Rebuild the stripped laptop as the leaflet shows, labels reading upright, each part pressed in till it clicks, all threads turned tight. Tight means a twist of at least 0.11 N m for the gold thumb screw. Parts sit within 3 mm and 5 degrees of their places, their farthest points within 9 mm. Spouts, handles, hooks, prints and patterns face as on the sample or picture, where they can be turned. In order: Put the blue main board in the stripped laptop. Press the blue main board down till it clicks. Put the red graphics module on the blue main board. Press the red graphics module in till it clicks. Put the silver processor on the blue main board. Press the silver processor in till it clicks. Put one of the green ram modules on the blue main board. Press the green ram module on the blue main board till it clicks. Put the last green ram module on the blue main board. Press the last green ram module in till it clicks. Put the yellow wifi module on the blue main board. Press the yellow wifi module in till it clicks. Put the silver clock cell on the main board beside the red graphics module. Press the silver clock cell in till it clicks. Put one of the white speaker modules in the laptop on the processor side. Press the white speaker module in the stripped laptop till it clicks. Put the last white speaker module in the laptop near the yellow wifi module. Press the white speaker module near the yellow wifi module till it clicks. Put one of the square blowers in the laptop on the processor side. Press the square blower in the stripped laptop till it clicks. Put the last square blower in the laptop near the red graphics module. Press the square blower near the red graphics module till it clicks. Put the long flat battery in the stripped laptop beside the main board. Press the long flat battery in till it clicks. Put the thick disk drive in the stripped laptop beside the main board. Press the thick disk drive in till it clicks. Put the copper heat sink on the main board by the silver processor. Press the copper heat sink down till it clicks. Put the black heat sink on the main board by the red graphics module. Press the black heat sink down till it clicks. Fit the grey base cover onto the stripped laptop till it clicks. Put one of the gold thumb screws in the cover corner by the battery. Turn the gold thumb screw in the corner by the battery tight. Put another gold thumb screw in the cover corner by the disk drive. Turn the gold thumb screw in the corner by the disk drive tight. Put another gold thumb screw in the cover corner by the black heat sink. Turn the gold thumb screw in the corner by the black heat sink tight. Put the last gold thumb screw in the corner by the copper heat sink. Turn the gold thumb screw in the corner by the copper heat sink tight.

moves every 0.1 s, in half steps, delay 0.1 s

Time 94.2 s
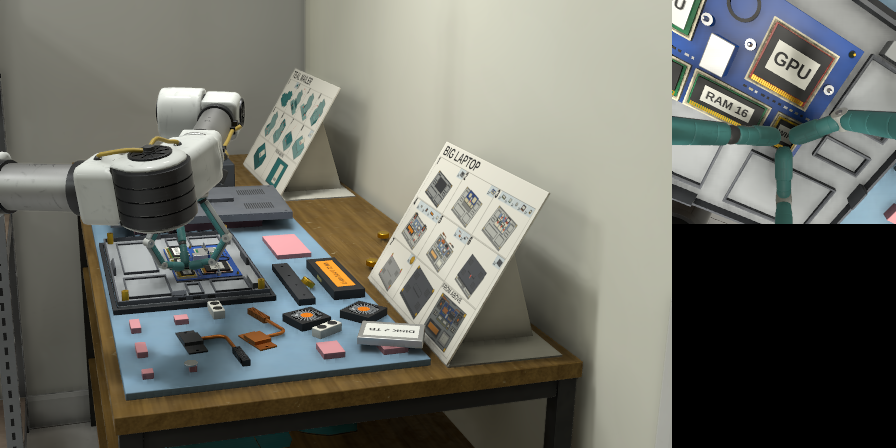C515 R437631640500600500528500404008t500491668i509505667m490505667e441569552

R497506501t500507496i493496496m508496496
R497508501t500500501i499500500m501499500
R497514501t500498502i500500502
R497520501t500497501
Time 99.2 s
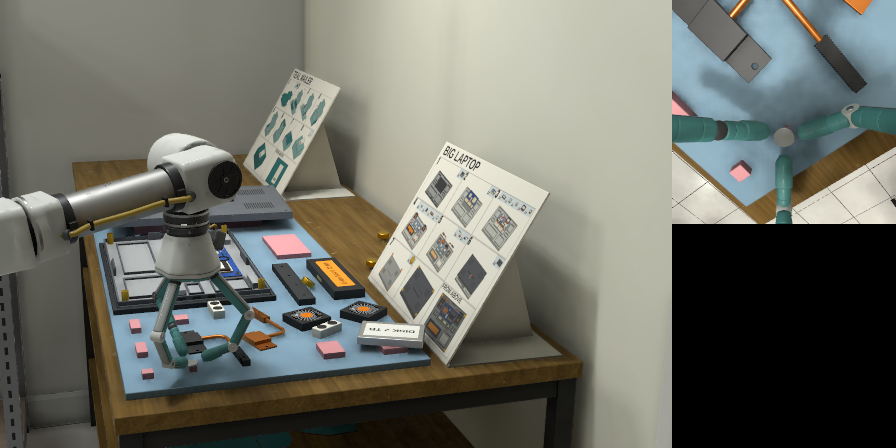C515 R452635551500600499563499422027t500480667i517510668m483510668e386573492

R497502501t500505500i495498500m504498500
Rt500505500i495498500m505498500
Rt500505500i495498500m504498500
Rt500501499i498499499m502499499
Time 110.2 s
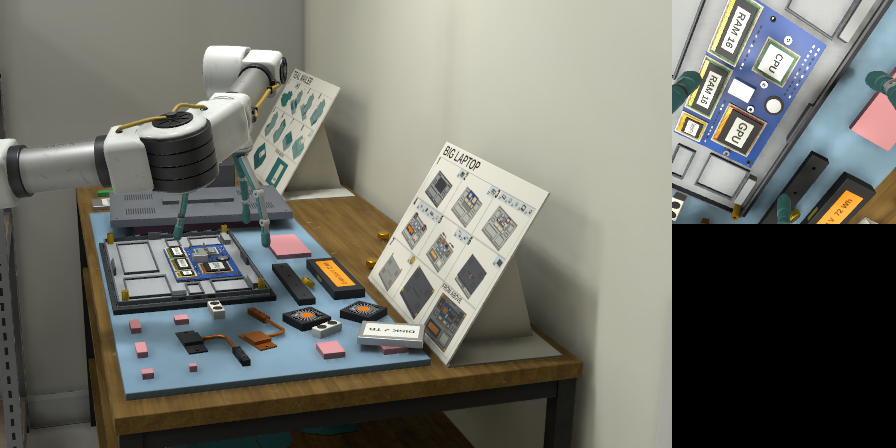C515 R453616665500600500595500530175t500404699i583548699m417548699e444562579

R498498495t500507500i494497500m506497500
R499500487t500513500i489494500m511494500e500496485
R498500478t500512500i490494500m511494500e499498474
R498498473500502500500t500512500i490494500m510494500
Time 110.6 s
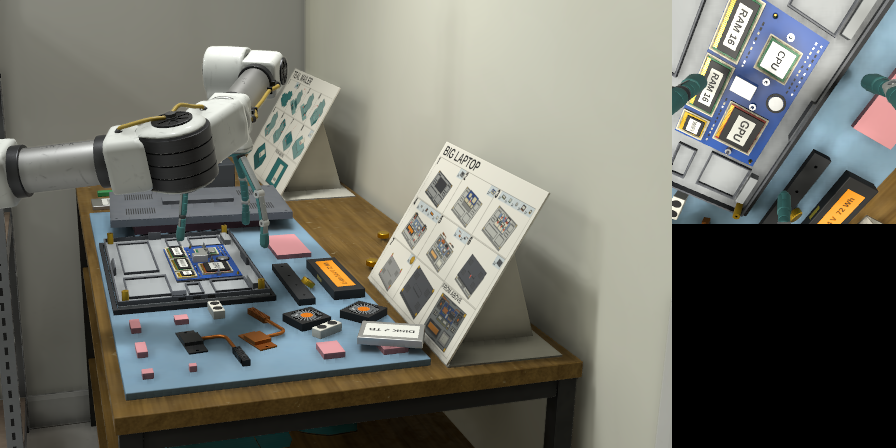C515 R453616663500600500596500530159t500414699i574543700m426543699e444562578

R496496471500506500500t500512500i490494500m511494500
R500496468500512500500t500512500i490494500m511494500
R499498463500514500500t500512500i490494500m511494500
R500500457500516500500t500512500i490494500m511494500
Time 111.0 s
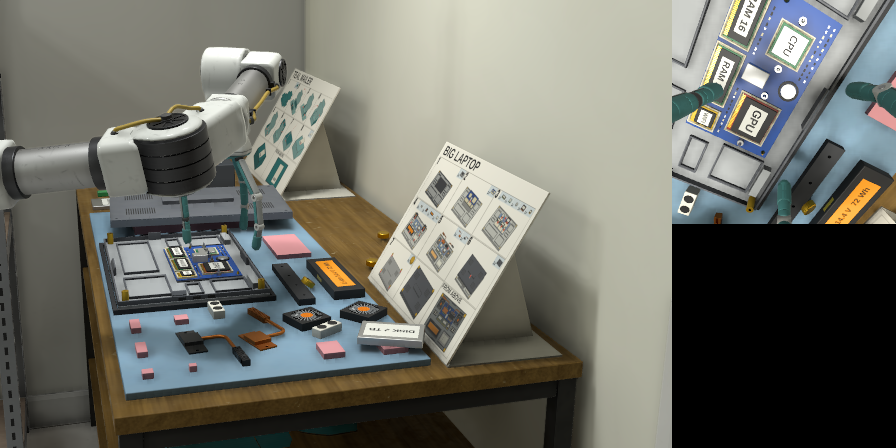C515 R453616658500600500597500525129t500429699i562536700m439536699e444561572

R499500452500516500500t500512500i490494500m511493500
R499498448500518500500t500512500i490494500m510493500
R499498444498516499500t500512500i490494500m510493500
R499498442498516499500t500512500i490494500m511494500
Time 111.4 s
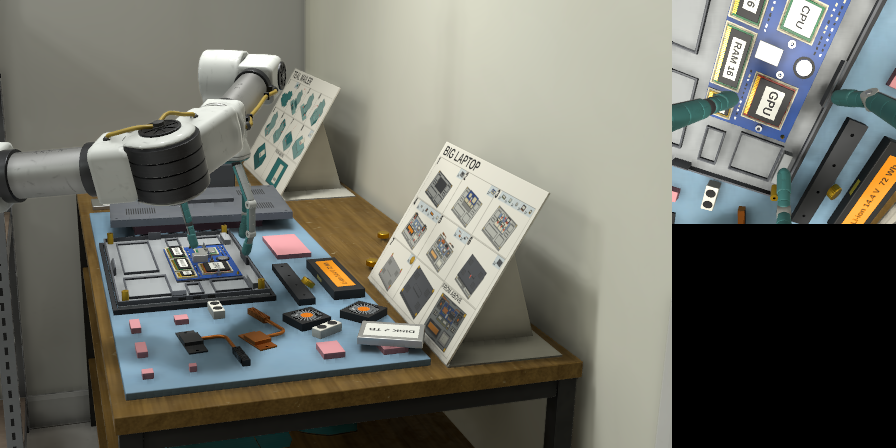C515 R453616649500600500599500515098t500446699i549528699m453527699e443562564

R499498442498516499500t500512500i490494500m511494500
R500498444500518500500t500512500i490494500m511494500
R500500444500518500500t500512500i490494500m510494500
R501500442499518502500t500512500i489494500m510494500
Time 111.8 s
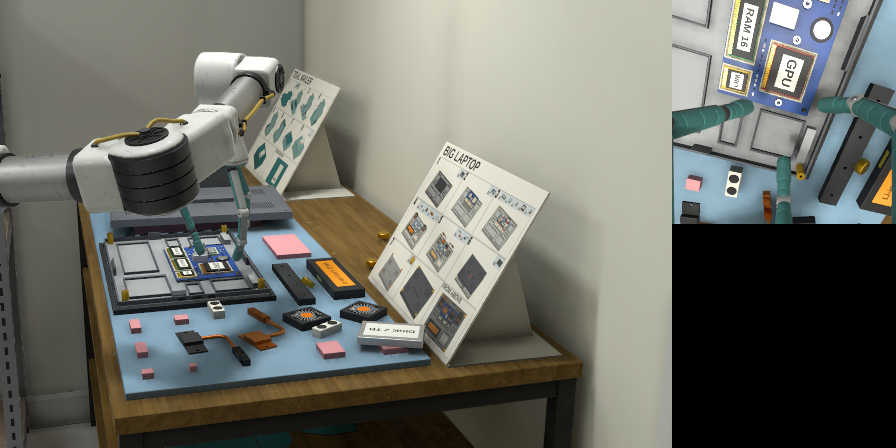C515 R454616638501600500600499504067t500462700i536521700m466519699e440563554

R499498442499516502500t500512500i489494500m510494500
R499498442500516500500t500505500i489494500m504498500
R499498444500516500500t500504500i495498500m504498500
R499498444498518499500t500501500i499500500m501500500
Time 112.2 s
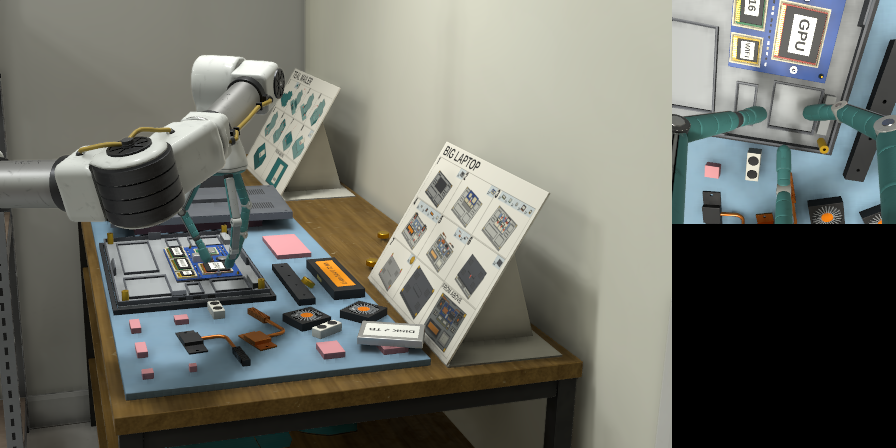C515 R454616626500600500600500492040t500474700i522513700m476514699e436565541

R500498444498516499500t500509498i492495497m510494497
R500498444500514500500t500501500i498499500m502499500e473500449
R500498444500510500500t500506498i492495498m507496498
R499498442t500496501i503502502m497502502
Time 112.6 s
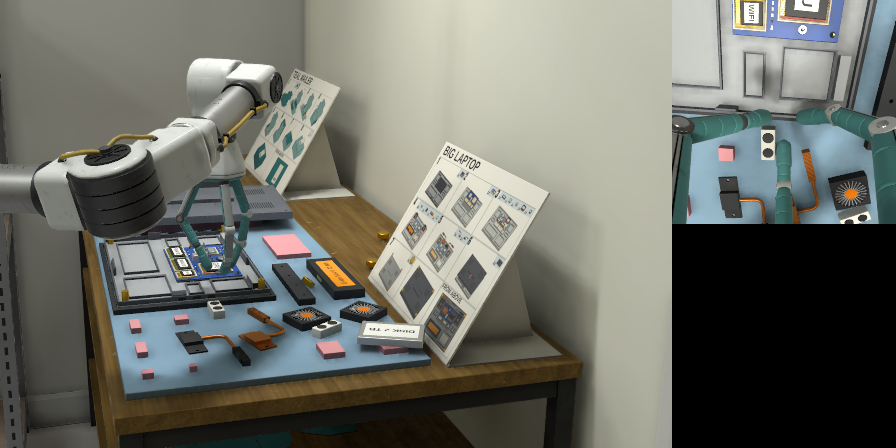C515 R454616617500600500599500484030t500479699i519511698m482511698e433565534

R498502439
R499506437
R499510448i502501500
R499514465
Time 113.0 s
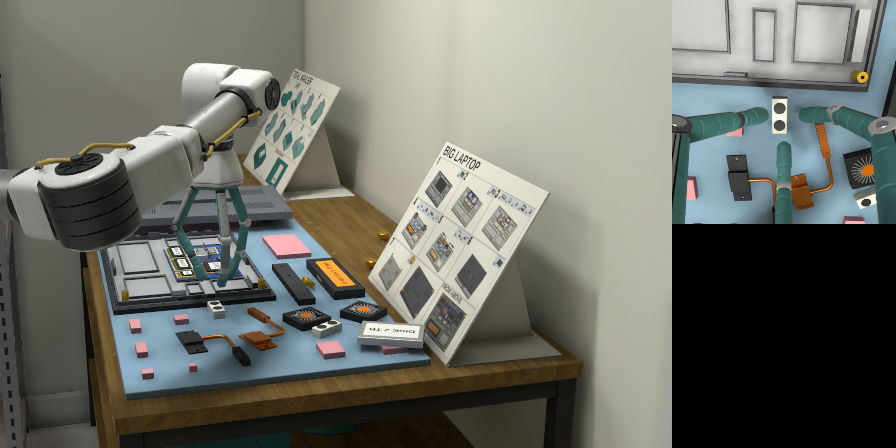C515 R454617605500600500598500483035t500476699i520512700m480512700e427566525

R500512485
hold
R497500501
hold
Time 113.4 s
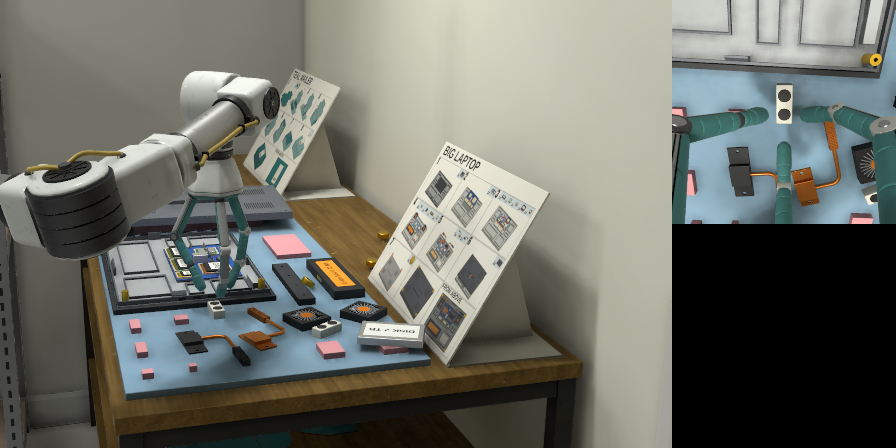C515 R455620602500600500598500483036t500476699i521512700m480512700e424568521

hold
R497508501
R497518503500502500500
R499528504
R499530504
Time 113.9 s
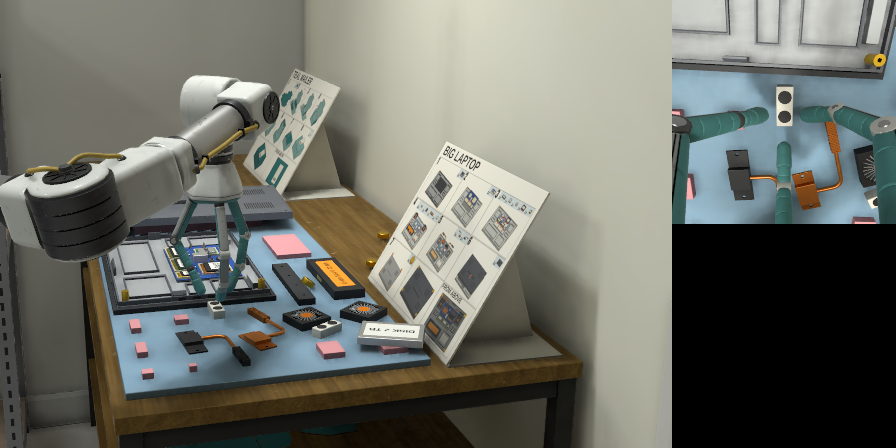C515 R455623602500600500598500482036t500476699i521512700m480512700e424569521

R497530501
R497528501t500502500i498498500m503498500
R497520501t500505500i496497500m505497500
R497512501i496497500
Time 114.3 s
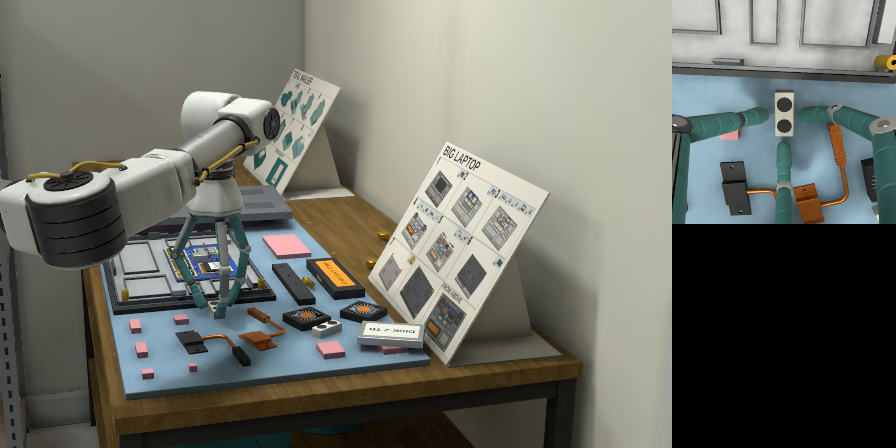C515 R455628602500600500598500482033t500477699i520511700m481511700e424570521

R497504501t500505500i496498500m505497500
Rt500505500i495498500m505497500
Rt500505500i496498500m505497500
Rt500500501i495497500m501500500
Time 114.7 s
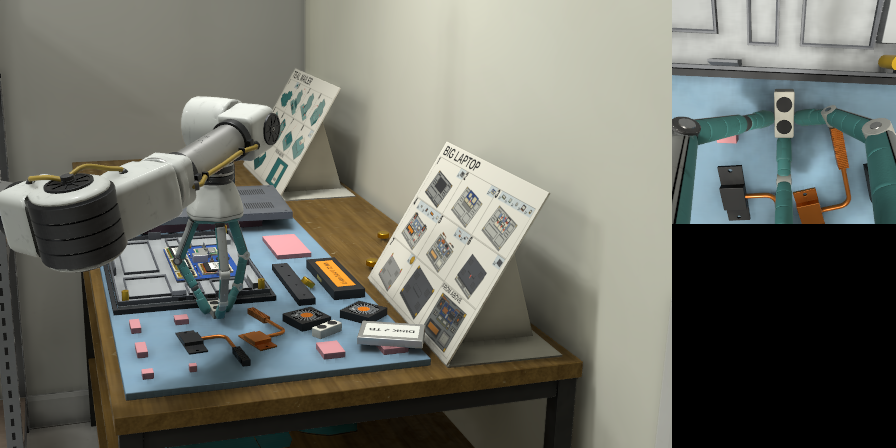C515 R455629602500600500598500482021t500483700i515509700m486508700e424571520

Rt500503499i496497498m505497498
Rt500507497i491495496m510494496
Rt500506498i495497498m508496497
Ri495497498
Rt500504499m506496498
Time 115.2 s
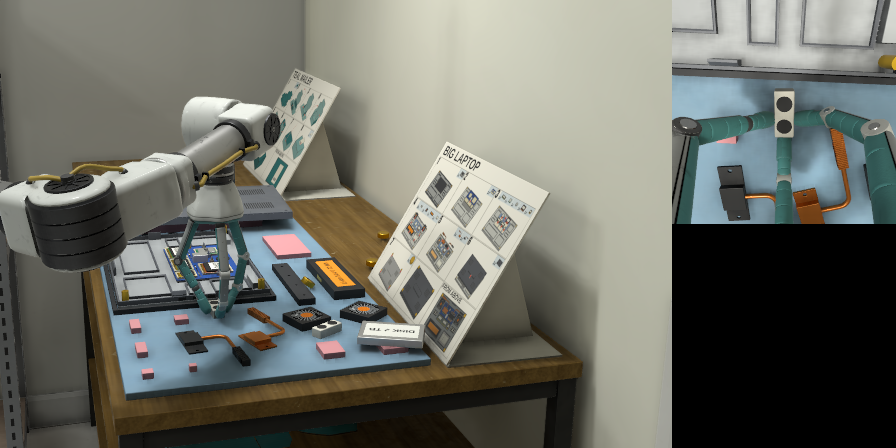C515 R455629602500600500598500482019t500484699i514508699m488508700e424571520

Ri494496498
hold
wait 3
R497490501
R497480503
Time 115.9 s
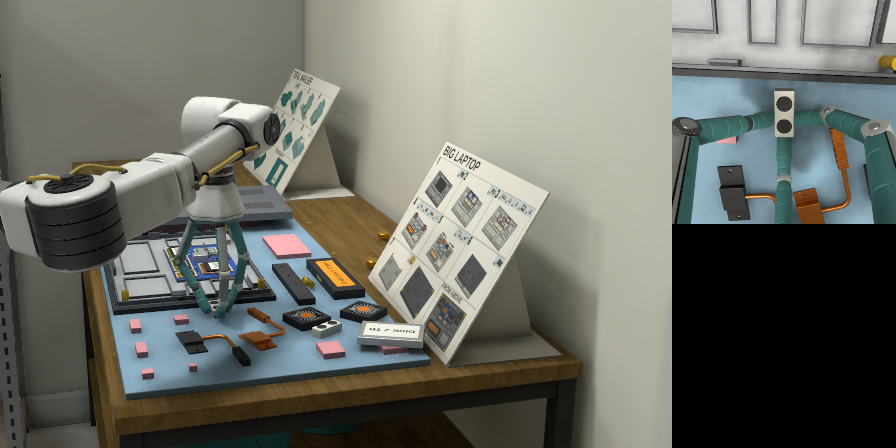C515 R455629602500600500598500482019t500484699i514508699m488507700e424571520

R496466505
R494456509
R490450526e513478520
R482450547
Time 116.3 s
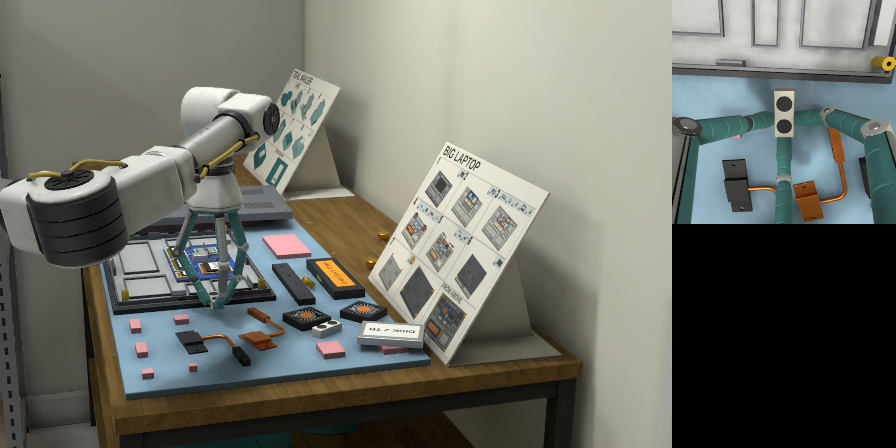C515 R454624603500600500598500482019t500484699i514508699m488507700e424570521

R470462572499502502500
R462478592
R458490608500502500500
R454496617e546488596
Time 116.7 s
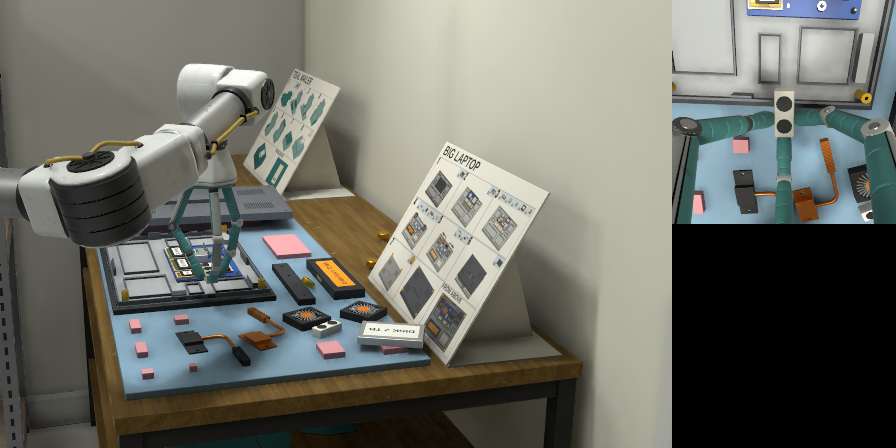C515 R450618614499600500598501481019t500484699i514508699m488507700e431566531

R452498621500502500500e543488599
R451498620
R451498618500502500500
R451498618
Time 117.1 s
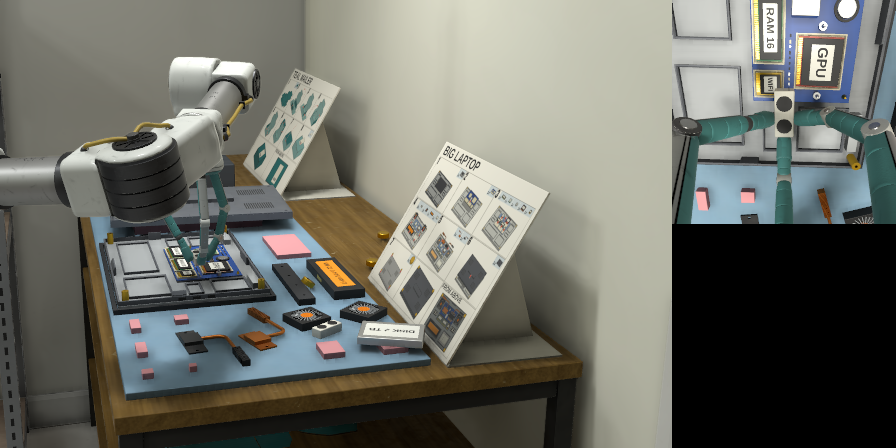C515 R442617635500600499598500480019t500484699i514508699m488507700e439563550

R452496621
R452498621502502501500
R452498621e505486612
R451498618503502499500e499488611
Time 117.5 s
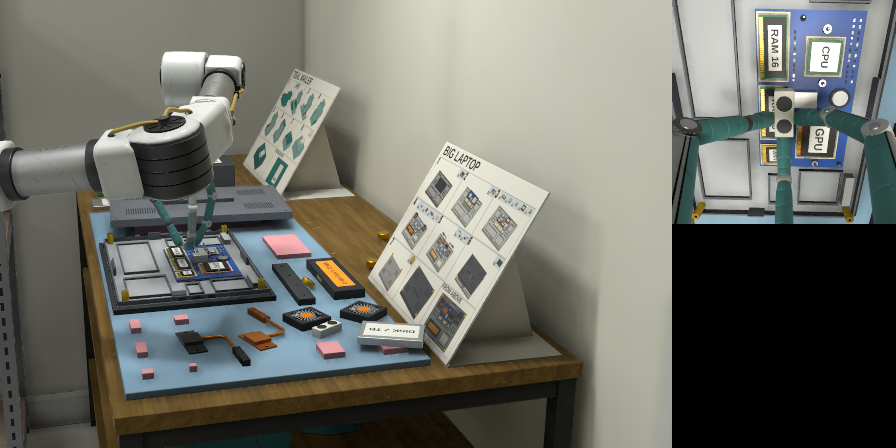C515 R434617657499600499598500479019t500484699i514508699m488507700e444562572

R454496611501502498500
R458500602
R466502586
R472504566
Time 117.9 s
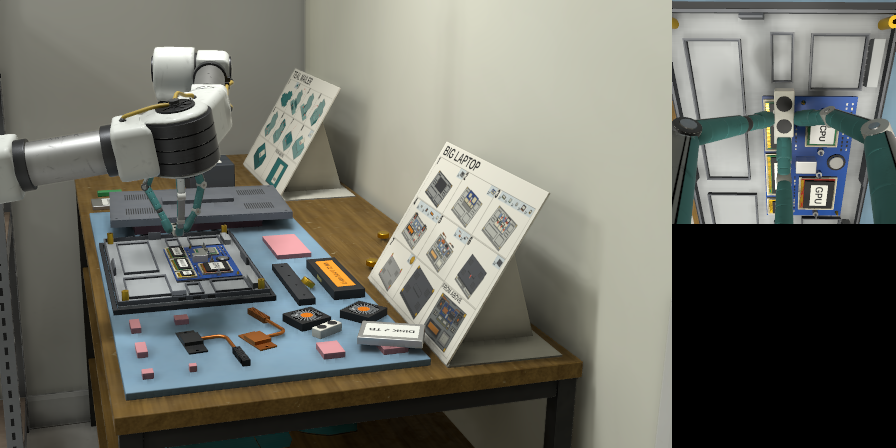C515 R427617678500600499598500478019t500484699i514508699m488507700e443559593

R481508544
R488512525
R494510510
hold
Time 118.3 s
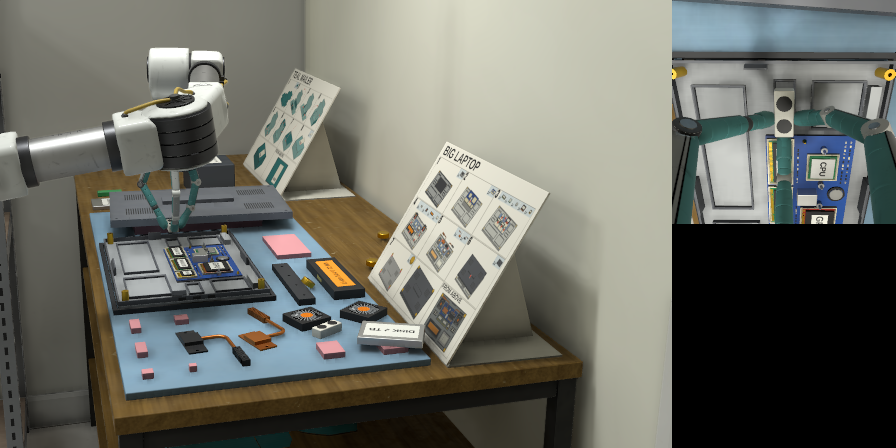C515 R423619687500600499598500478019t500484699i514508699m488507700e441560602

hold
R497498501
hold
hold
R498506499
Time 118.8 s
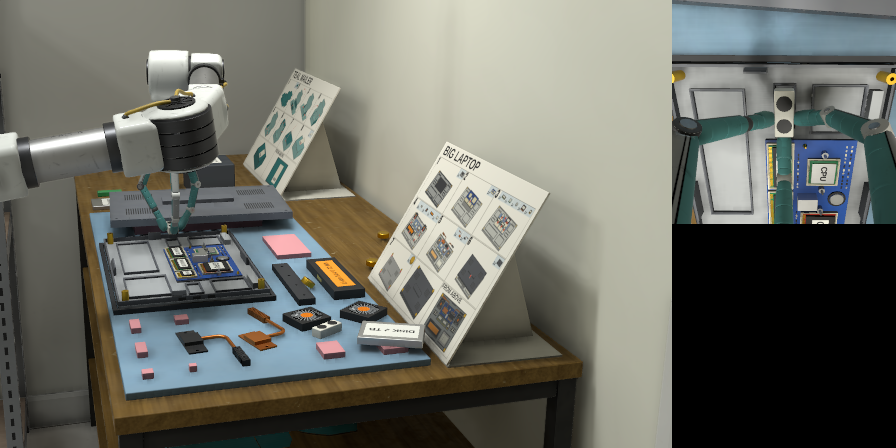C515 R423620688500600499598500478019t500484699i514508699m488507700e441560602

R499514497503502499500
R499522497
R499522497
R498520499
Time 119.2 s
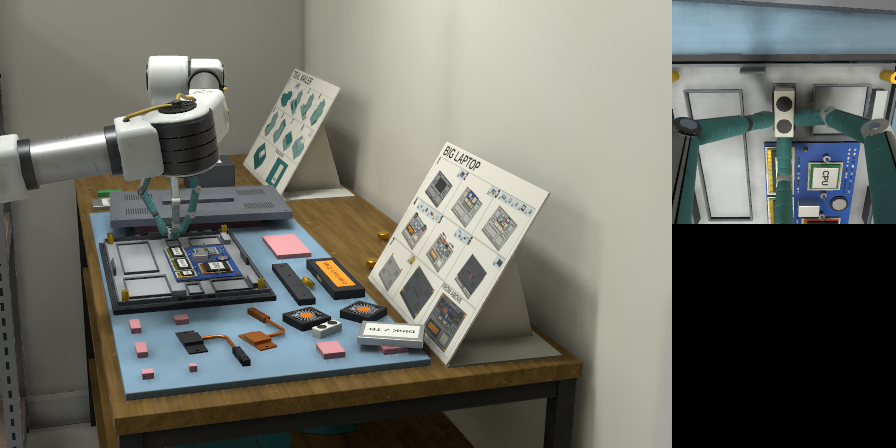C515 R423623687500600501597500477019t500484699i514508699m488507700e442561601

R497516501
R497512501
R497506501t500503499i496497499m504497499
Rt500501500i499499500m501499500
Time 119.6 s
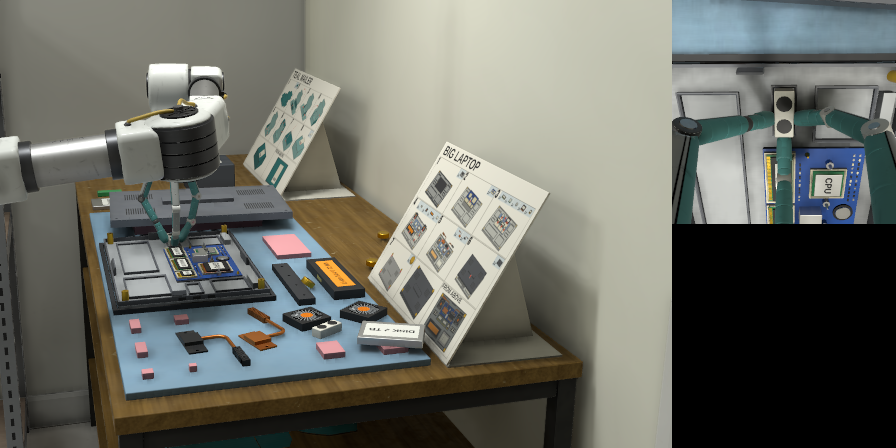C515 R423626687500600501597500477019t500484699i514508699m487507700e442563601

Rt500499500i501500500m500501500
Rt500499500i501501500m499501500
Rt500498500i502501500m499501500
Rt500498500i503502500m498501500
Rt500497500i504502501m497502500
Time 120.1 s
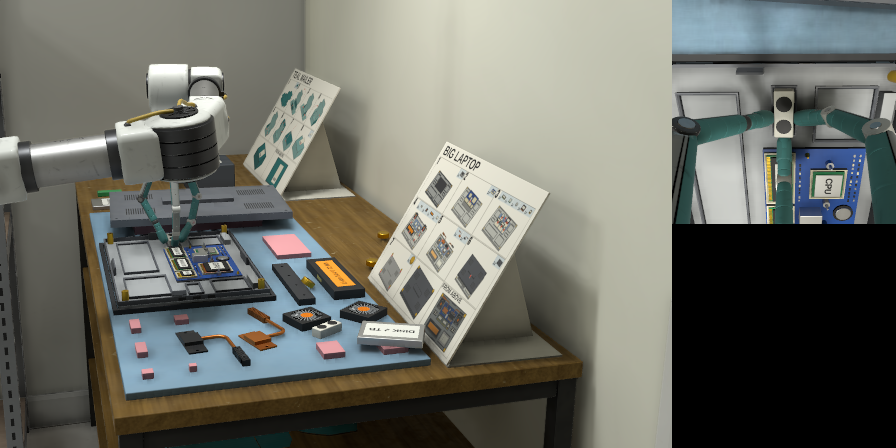C515 R423626687500600501597500477022t500482700i515509699m486508700e442563601

Rm496502500
R497498501i501500500
hold
R497496501
